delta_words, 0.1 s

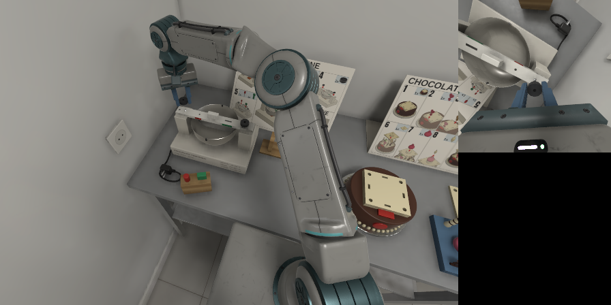R -156 507 560, 0 100 0, -96 0 -28, 28. Base. Camera 719, 0 83 56, 100 0 0

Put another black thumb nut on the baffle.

R down 5 close 28
